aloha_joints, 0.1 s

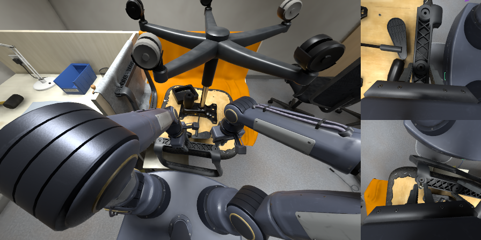R joints -42 3 -12 124 -19 65 -159, 289 -126 160, 0 0 -100, -33 94 0, 14. L joints 92 -34 109 130 48 48 74, 290 19 97, 0 -36 -93, -100 1 0, 42. Torso joints 395. Base. Head 9 54. Camera 43 10 649, 57 9 -81, 15 -99 0
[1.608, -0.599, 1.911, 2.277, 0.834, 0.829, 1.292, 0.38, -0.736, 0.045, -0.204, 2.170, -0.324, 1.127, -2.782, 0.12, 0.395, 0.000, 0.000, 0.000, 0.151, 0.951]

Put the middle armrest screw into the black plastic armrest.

[1.616, -0.596, 1.915, 2.272, 0.835, 0.840, 1.288, 0.29, -0.735, 0.045, -0.204, 2.171, -0.324, 1.127, -2.782, 0.00, 0.396, 0.000, 0.000, 0.000, 0.149, 0.951]
